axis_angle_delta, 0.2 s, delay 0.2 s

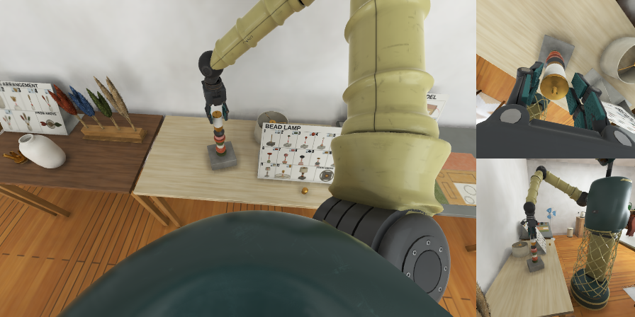R 718 -282 323, -1 0 -100, -22 -98 1, 53. Base. Head -30 55. Camera 114 -38 917, 50 -29 -82, -50 -87 0

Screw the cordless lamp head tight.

position: 0.0 0.1 0.0; rotation: 0.01 0.01 1.00 49.5
base: 0.0 0.0 0.0
head: 0.1 -0.1
